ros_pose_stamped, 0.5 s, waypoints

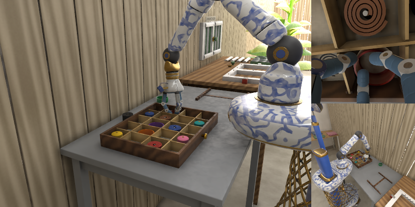R 457 -108 42, -9 15 -98, 54 -82 -18, 21, tips 0 -18 146, 16 9 147, -16 9 146. Base. Camera 278 988 458, 22 -92 -32, -97 -23 -2
pose: {position: {x: 0.4566, y: -0.1077, z: 0.0416}, orientation: {x: -0.954, y: -0.288, z: 0.023, w: 0.086}}
gripper: {position: 0.0207}
thumb: {thumb_x: 0.0000, thumb_y: -0.0184, thumb_z: 0.1464}
index: {index_x: 0.0158, index_y: 0.0094, index_z: 0.1466}
middle: {middle_x: -0.0158, middle_y: 0.0092, middle_z: 0.1462}
base: {forward: 0.0000, left: 0.0000, turn_left: 0.000}

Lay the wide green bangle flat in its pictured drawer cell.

pose: {position: {x: 0.4600, y: -0.1171, z: 0.0696}, orientation: {x: -0.953, y: -0.290, z: 0.023, w: 0.082}}
thumb: {thumb_x: 0.0000, thumb_y: -0.0183, thumb_z: 0.1464}
index: {index_x: 0.0159, index_y: 0.0097, index_z: 0.1469}
middle: {middle_x: -0.0160, middle_y: 0.0087, middle_z: 0.1465}
base: {forward: -0.0001, left: 0.0000, turn_left: 0.000}
